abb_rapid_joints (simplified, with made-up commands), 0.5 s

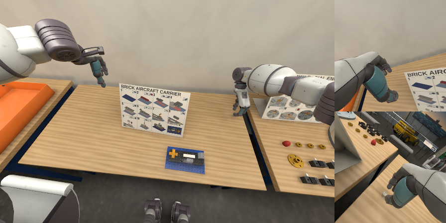R joints 91 38 -106 58 -80 101 9, 691 -415 60, -1 0 -100, -98 -19 1, 21, tips 21 37 153, 30 78 154, 6 79 154. L joints 121 79 -108 129 54 -75 76, 589 386 350, 0 0 -100, -93 -36 0, 69, tips 21 -13 153, 30 -103 155, 6 -102 154. Torso joints 529. Base. Camera 149 9 735, 58 7 -81, 12 -99 0
T_ROB_R: MoveAbsJ [91.5,38.0,-105.9,58.1,-80.2,100.5,8.9], v10, fine, tool0;
T_ROB_R: g_MoveTo 20.8;
T_ROB_R: Set_thumb [21.2,37.3,152.7];
T_ROB_R: Set_index [29.8,78.4,154.4];
T_ROB_R: Set_middle [5.9,78.7,154.3];
T_ROB_L: MoveAbsJ [120.9,79.0,-108.2,128.8,54.4,-74.9,76.3], v10, fine, tool0;
T_ROB_L: g_MoveTo 68.6;
T_ROB_L: Set_thumb [21.3,-13.2,153.2];
T_ROB_L: Set_index [30.0,-102.6,154.7];
T_ROB_L: Set_middle [5.7,-102.0,154.4];
Set_torso [529.5];
Set_base [0.0,0.0,0.0];

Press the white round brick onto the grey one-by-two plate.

T_ROB_R: MoveAbsJ [90.7,37.6,-105.9,57.4,-80.6,99.5,8.7], v30, fine, tool0;
T_ROB_R: g_MoveTo 21.1;
T_ROB_R: Set_thumb [21.1,37.0,152.8];
T_ROB_R: Set_index [29.8,78.7,154.4];
T_ROB_R: Set_middle [5.9,78.9,154.4];
T_ROB_L: MoveAbsJ [120.8,79.0,-108.2,128.8,54.5,-74.9,76.3], v10, fine, tool0;
T_ROB_L: g_MoveTo 68.3;
T_ROB_L: Set_thumb [21.5,-13.5,153.2];
T_ROB_L: Set_middle [5.7,-101.7,154.4];
Set_base [0.1,0.1,0.0];
